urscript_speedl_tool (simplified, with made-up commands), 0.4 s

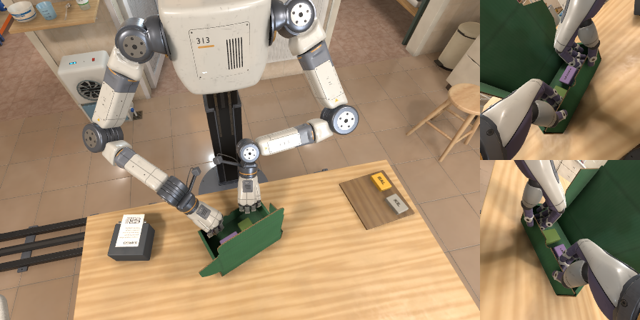R -124 900 347, 0 100 0, 91 0 -41, 2, tips 16 37 124, 20 56 126, 4 52 124, -12 49 121, -28 51 109. L -17 901 415, 0 100 -1, 1 1 100, 0, tips 16 -39 124, 21 -58 126, 4 -50 124, -13 -48 121, -28 -50 109. Base. Camera 1762, -3 82 56, 100 4 0

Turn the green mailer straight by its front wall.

right: speedl(in_tool([0.114, 0.028, -0.002, 0.00, 0.00, 0.09]), a=5)
right: rq_move(255)
right: set_thumb([0.000, 0.000, 0.000])
right: set_index([0.000, 0.000, 0.000])
right: set_middle([0.000, 0.000, 0.000])
right: set_ring([0.000, 0.000, 0.000])
right: set_little([0.000, 0.000, 0.000])
left: speedl(in_tool([-0.078, 0.082, -0.001, -0.01, -0.01, 0.10]), a=5)
left: rq_move(255)
left: set_thumb([0.000, 0.000, 0.000])
left: set_index([0.000, 0.000, 0.000])
left: set_middle([0.000, 0.000, 0.000])
left: set_ring([0.000, 0.000, 0.000])
left: set_little([0.000, 0.000, 0.000])
set_base([0.000, 0.000, 0.000])
